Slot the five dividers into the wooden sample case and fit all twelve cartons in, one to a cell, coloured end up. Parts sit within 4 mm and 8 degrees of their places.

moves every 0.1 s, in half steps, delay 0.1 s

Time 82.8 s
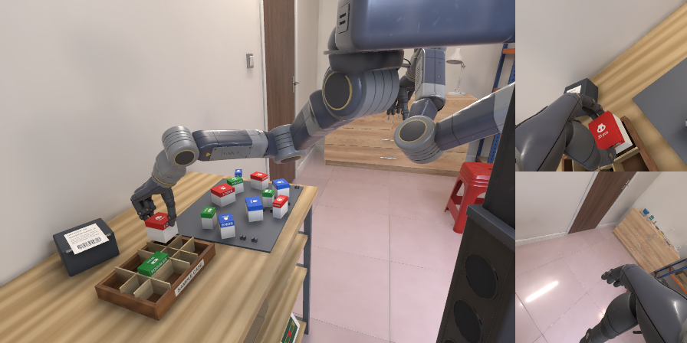C522 R617550493500600500502500600096t515488623i521606624m504606625r487607622l472604602e595550416 L433593411500600500592500461053t515488624i523420626m506419625r490458556l478458551e518555438

L503506497502500502500
L503506497
L505506495
L504504491
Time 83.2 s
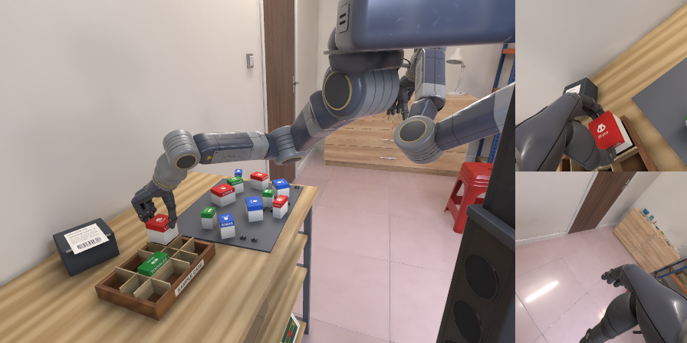C522 R617550493500600500502500600096t515488623i521606624m504606625r487607622l472604602e595550416 L433595410499600501592501461053t515488624i523420626m506419625r490458556l478458551e519556438

L503504493
L503506497
L502508500
L502510500
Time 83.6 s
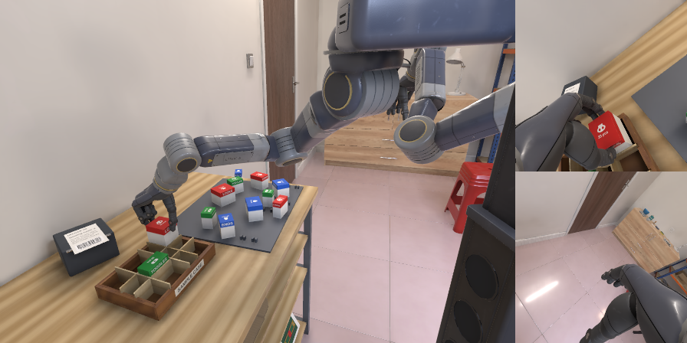C522 R617550493500600500502500600096t515488623i521606624m504606625r487607622l472604602e595550416 L434597410499600501592501461053t515488624i523420626m506419625r490458556l478458551e519557437

L502510500
L500508500
L500508500
L502508498
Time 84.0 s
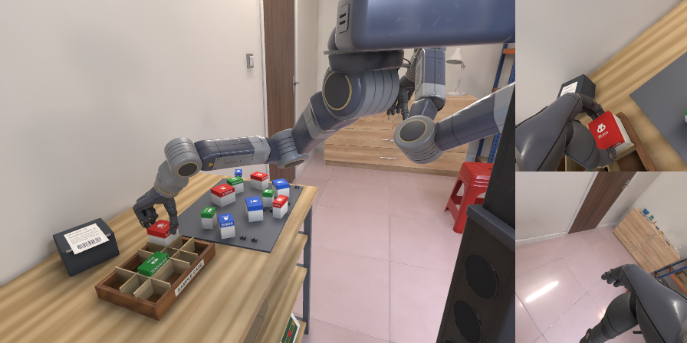C522 R617550493500600500502500600096t515488623i521606624m504606625r487607622l472604602e595550416 L433599410499600501592501461053t515488624i523420626m506419625r490458556l478458551e520558437

L503508497
L502510498
L502510500
L502508498
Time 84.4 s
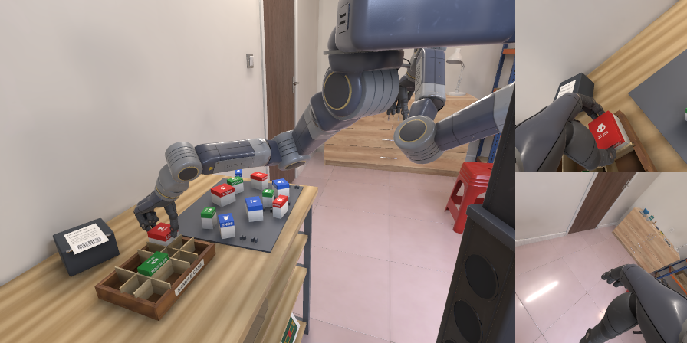C522 R617550493500600500502500600096t515488623i521606624m504606625r487607622l472604602e595550416 L433602410499600501592501461053t515488624i523420626m506419625r490458556l478458551e520559436

L502508498e500498502
L502508498
hold
hold
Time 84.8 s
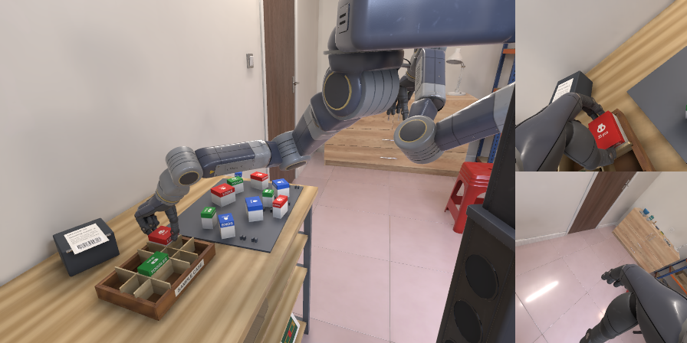C522 R617550493500600500502500600096t515488623i521606624m504606625r487607622l472604602e595550416 L433604410499600501592501461053t515488624i523420626m506419625r490458556l478458551e521560436

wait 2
Lt500493499i500504499m500504499r500499500
L502496498t500497500i500502500m500502500
Lt500501500i500499500m500499500r500501500
Lt500502500i500498500m500498500r500501500
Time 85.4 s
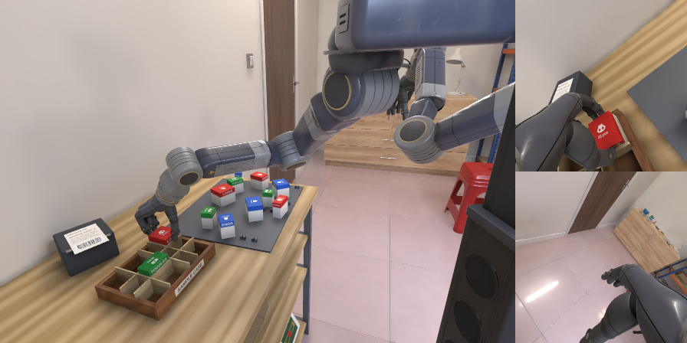C522 R617550493500600500502500600096t515488623i521606624m504606625r487607622l472604602e595550416 L433604410499600501592501461054t515488624i524419625m506419625r490457556l478458551e521560436

L502496500t500503500i500497500m500497500
L502492500t500504500i500496500m500496500
L504474501500502500500i500495500m500496500r500500503l501502502
L507460503500504500500i500497500m500497500r500501503l500501503
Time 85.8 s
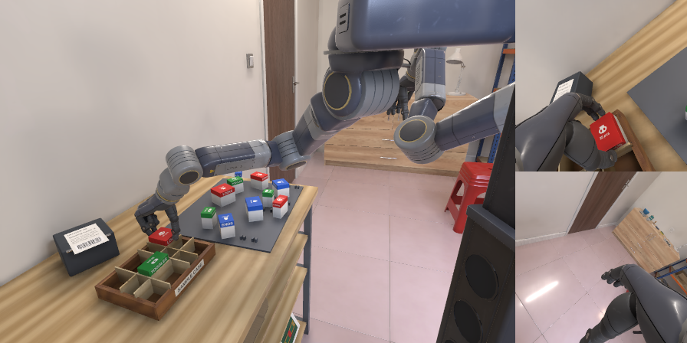C522 R617550493500600500502500600096t515488623i521606624m504606625r487607622l472604602e595550416 L433603410499600501592501461062t515492624i524416626m506415625r490458556l478458551e521559436

L506470501r500501507l501502506e504516489
Ll500501504e511546465
Le512556452
Lr500500502l500500502e512552450
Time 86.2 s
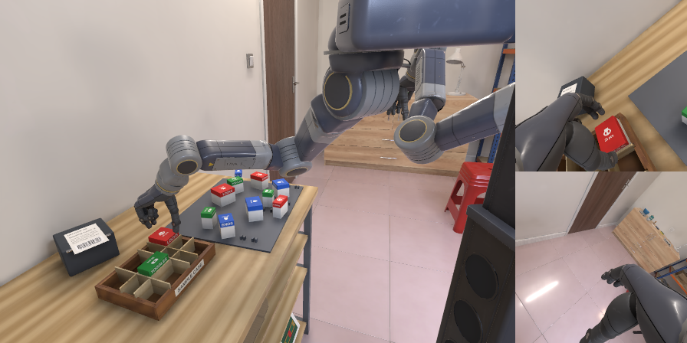C522 R617550493500600500502500600096t515488623i521606624m504606625r487607622l472604602e595550416 L434598411499600501591501460065t515493624i524413626m506413625r490460563l478460557e521563433

Lr500500502e511548448
Lr500500502e509544447
Ll500500501e506538445
Lr500500501e505534446
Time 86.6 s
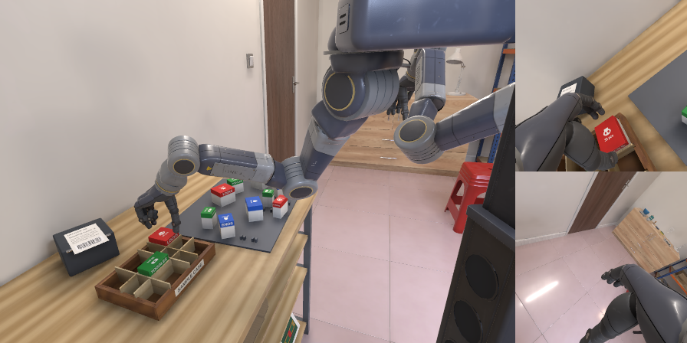C522 R617550493500600500502500600096t515488623i521606624m504606625r487607622l472604602e595550416 L434598411500600501591501459065t515493624i524413626m506413625r490460565l478460558e524574422

Le503528448
Ll501501501e501524451
L512494510502504502500t500498500m500501500e508524451
L545486539502514502500t501493500i500502500m500503500r500500499l501500499e528524461
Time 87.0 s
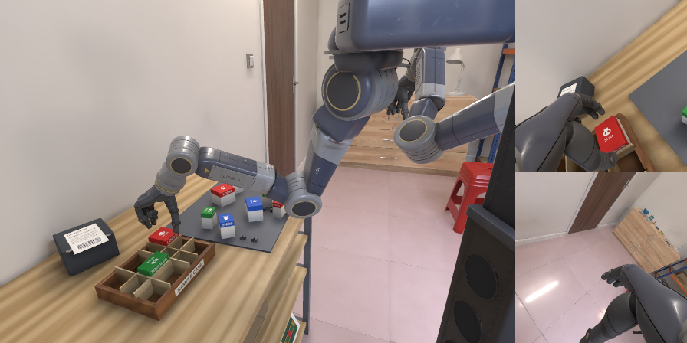C522 R617550493500600500502500600096t515488623i521606624m504606625r487607622l472604602e595550416 L434598411500600501591501459065t515493624i524413626m506413625r490460566l479461559e524580410

L576482567500522500500t500498500i500500499m500501500r499500500l500500501e547522473
L591486580500526500500i500501500r500500501l500500501
L594494584500526500500r500500501l500500501
L592498582500526500500
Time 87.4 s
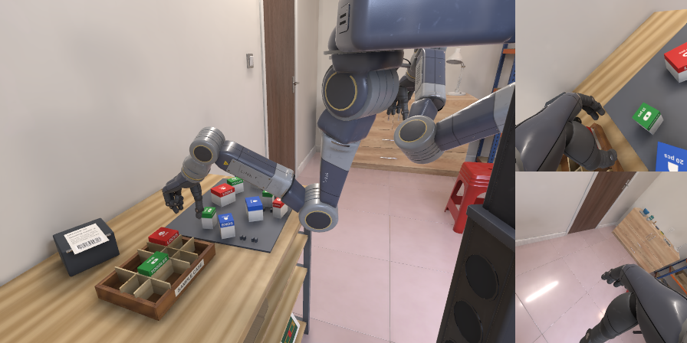C522 R617550493500600500502500600096t515488623i521606624m504606625r487607622l472604602e595550416 L451595426499600501583501445061t515491624i524414625m506415625r490460566l479461560e533585403

L590498583500526500500
L592498582500526498500
L592498582500528498500
L592498582500528500500
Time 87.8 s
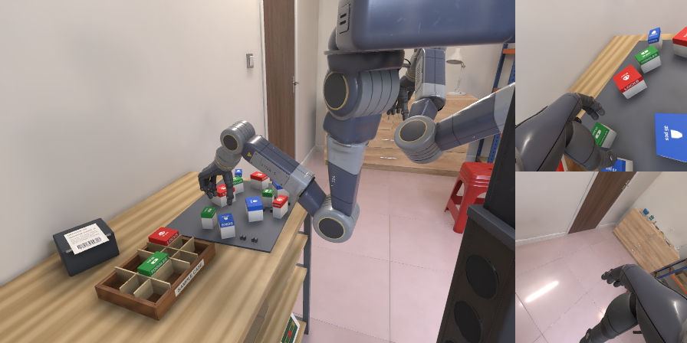C522 R617550493500600500502500600096t515488623i521606624m504606625r487607622l472604602e595550416 L471595445500600500571501429061t515491624i524415626m506415625r490460567l479461560e543588395

L592498582500526500500
L591498580502526500500
L592498582502526500500
L592500582500526498500
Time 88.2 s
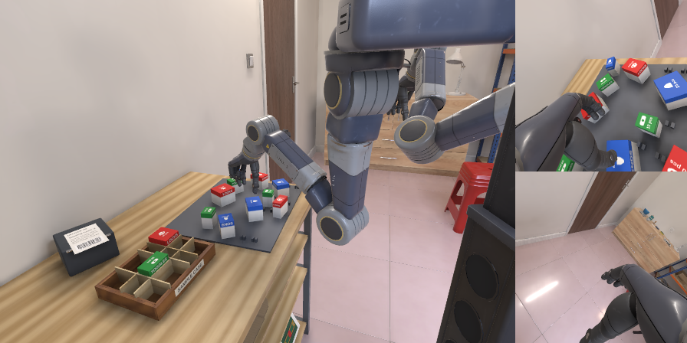C522 R617550493500600500502500600096t515488623i521606624m504606625r487607622l472604602e595550416 L491595463499600501555501416061t515491624i524415626m506415625r490460567l479461560e545589393

L589500581500526498500
L587504577500526500500
L579508569500522500500
L556514549502516500500
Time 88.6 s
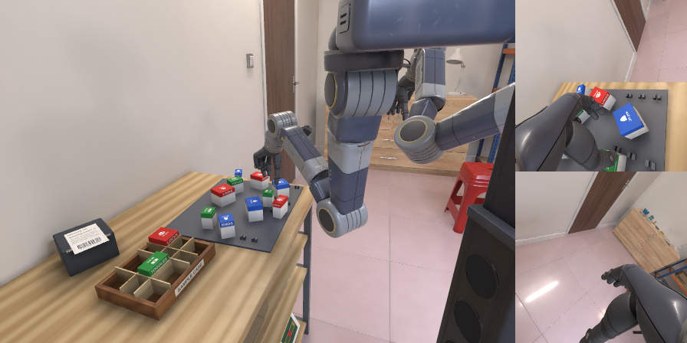C522 R617550493500600500502500600096t515488623i521606624m504606625r487607622l472604602e595550416 L510596481500600500537500407061t515491624i524415626m506415625r490460567l479461560e546588398

L532516526502510500500
L514508509
hold
hold
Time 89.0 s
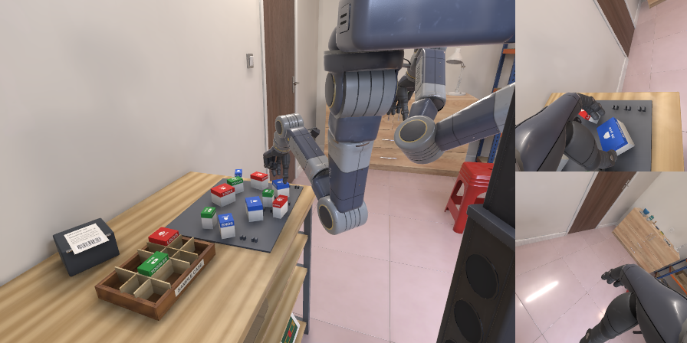C522 R617550493500600500502500600096t515488623i521606624m504606625r487607622l472604602e595550416 L516599487500600500531500405061t515491624i524415626m506415625r490460567l479461560e547587399

hold
hold
L500506498
L499512496
L501520496500498500500
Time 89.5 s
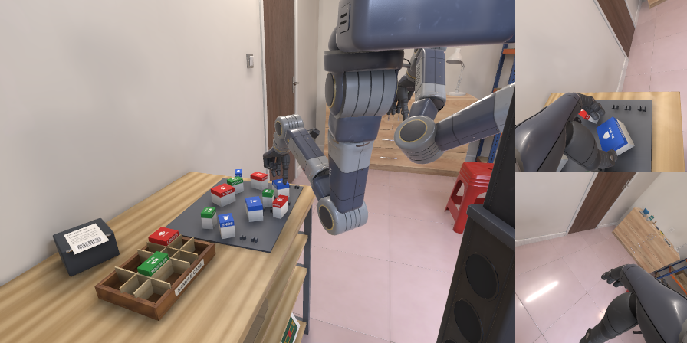C522 R617550493500600500502500600096t515488623i521606624m504606625r487607622l472604602e595550416 L516600487500600500531500405061t515491624i524415626m506415625r490460567l479461560e547587399

L502526498t500495500i500504500m500504500
L502522498i500505500m500505500
L502512498t500495500m500505500
Lt500496500i500505500m500505500
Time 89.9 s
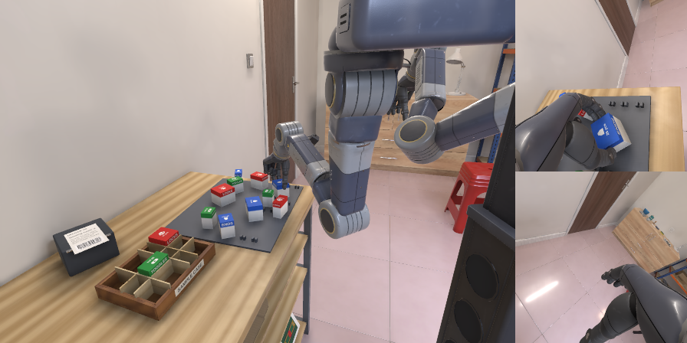C522 R617550493500600500502500600096t515488623i521606624m504606625r487607622l472604602e595550416 L516605486500600500532500405054t515487624i524419626m506419625r490460567l479461560e547588396

L502500498t500496500i500505500m500505500
Lt500496500i500505500m500505500
Lt500498500i500501500m500501500
Lt500493499i500502499m500502499r500500498l500500498
Lt501491499i500503499m500503499r500500497
Lr500500497l501500497
Lt501491499i499505500m500505499r500500497
Lr500500497l501499497
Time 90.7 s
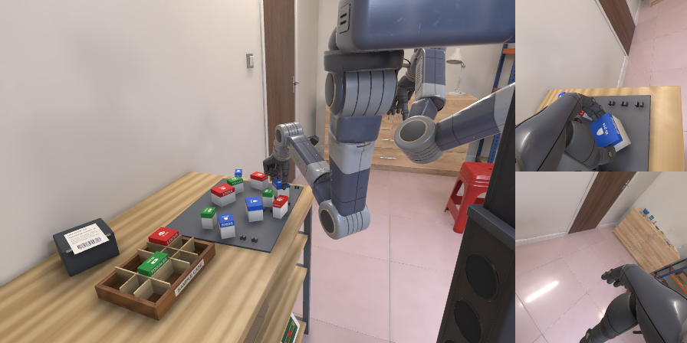C522 R617550493500600500502500600096t515488623i521606624m504606625r487607622l472604602e595550416 L516605486500600500532500405048t515484624i524422625m506422625r490460564l479461557e547588396

L502494498r500500497
L502476498r500500497l500500498
L501452496500498500500t500491499r500500497l500500498
L493426485500482500500
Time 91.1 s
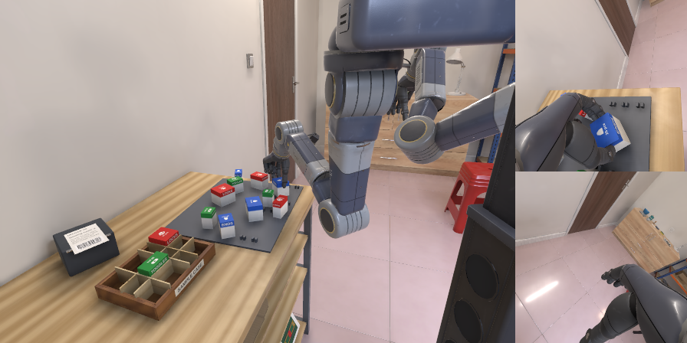C522 R617550493500600500502500600096t515488623i521606624m504606625r487607622l472604602e595550416 L516602486500600500532500405047t515484624i523422626m506422625r490460560l479460554e547588397

L479414468500464500500r500499497l500499498
L462436441500446500500
L447470417500432500500
L439492407498428500500r499499499l500499499
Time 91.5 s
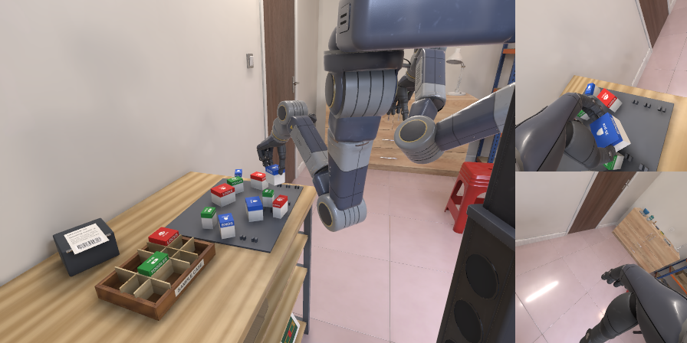C522 R617550493500600500502500600096t515488623i521606624m504606625r487607622l472604602e595550416 L509588477500600501560500420047t515484624i523422626m506422625r490459557l479459552e547587402

L436498403498426500500
L436500403498426500500
L436500405498426500500r500498499
L436498405498426500500
